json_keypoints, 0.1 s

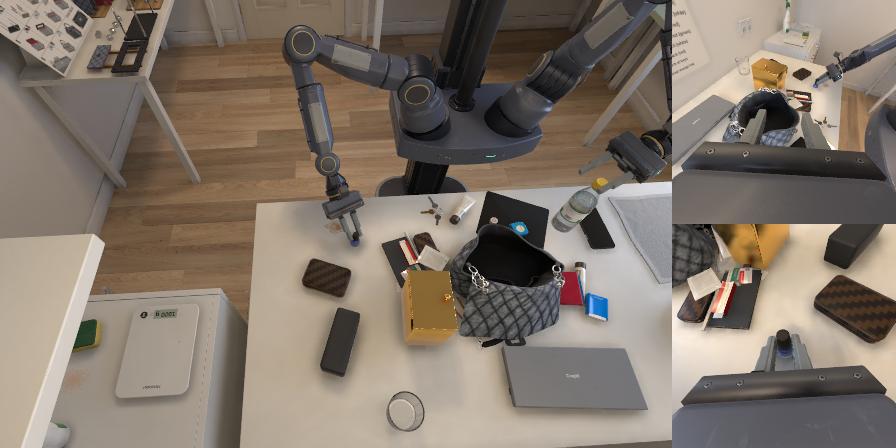R 415 -394 794, 66 32 -67, 42 -91 -2, 21. L 447 157 1062, 31 -86 -42, -94 -34 1, 50. Base. Camera 962 -458 1746, -52 1 -85, 4 100 -1
{"right": {"points": [335.3, -432.7, 874.7, 406.2, -375.0, 794.3, 423.8, -412.5, 793.6]}, "left": {"points": [410.0, 259.6, 1111.7, 413.6, 145.0, 1061.8, 479.9, 168.9, 1061.4]}, "base": [0.0, 0.0, 0.000]}

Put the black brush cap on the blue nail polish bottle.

{"right": {"points": [330.4, -434.5, 868.6, 409.8, -385.0, 792.7, 418.3, -403.1, 792.4]}, "left": {"points": [409.7, 259.4, 1111.7, 413.3, 144.8, 1061.9, 479.6, 168.7, 1061.4]}, "base": [0.0, 0.1, 0.000]}
